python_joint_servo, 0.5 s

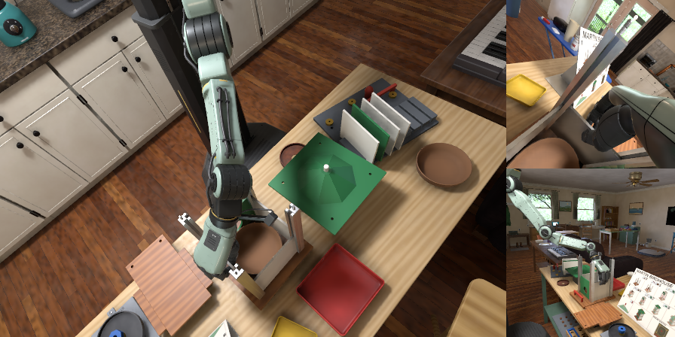R joints 46 32 47 -31 -54 53, 501 -534 155, -4 0 -100, 7 -100 0, 3, tips 20 44 149, 26 67 149, 5 64 148, -16 66 145. Torso joints 826. Base. Camera 770 -559 915, -43 31 -85, 78 60 -18
arm.servo_j([0.799, 0.563, 0.812, -0.534, -0.944, 0.917])
arm.gripper.move(0.003)
arm.move_thumb(0.020, 0.044, 0.149)
arm.move_index(0.026, 0.067, 0.149)
arm.move_middle(0.005, 0.064, 0.148)
arm.move_ring(-0.016, 0.066, 0.145)
torso.move(0.826)
base.move(0.000, 0.000, 0.000)

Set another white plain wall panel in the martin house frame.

arm.servo_j([0.799, 0.565, 0.808, -0.534, -0.942, 0.917])
arm.gripper.move(0.009)
arm.move_thumb(0.020, 0.041, 0.149)
arm.move_index(0.026, 0.070, 0.149)
arm.move_middle(0.005, 0.067, 0.147)
arm.move_ring(-0.016, 0.071, 0.145)
